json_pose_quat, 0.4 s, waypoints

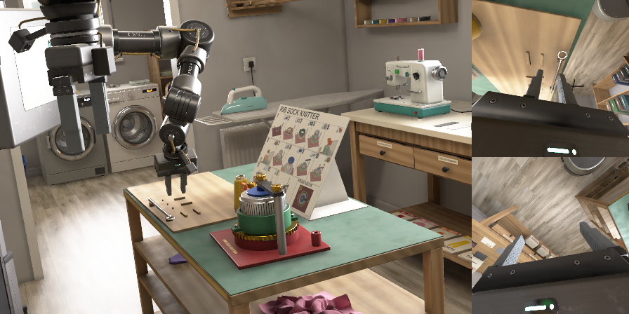R 397 -495 426, 0 0 -100, 0 100 0, 110. L 324 350 105, -17 39 -90, -92 -39 0, 30. Base. Camera 676 -1294 557, -10 97 -22, 99 8 -10
{"right": {"position": [0.397, -0.495, 0.426], "rotation": [0.000, 0.000, -1.000, -0.001], "gripper": 0.110}, "left": {"position": [0.324, 0.350, 0.105], "rotation": [0.120, -0.813, 0.539, 0.185], "gripper": 0.030}, "base": [0.000, 0.000, 0.000]}

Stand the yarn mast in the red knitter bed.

{"right": {"position": [0.396, -0.494, 0.427], "rotation": [0.000, 0.000, -1.000, 0.000]}, "left": {"position": [0.263, 0.415, 0.069], "rotation": [0.199, -0.791, 0.478, 0.326]}}
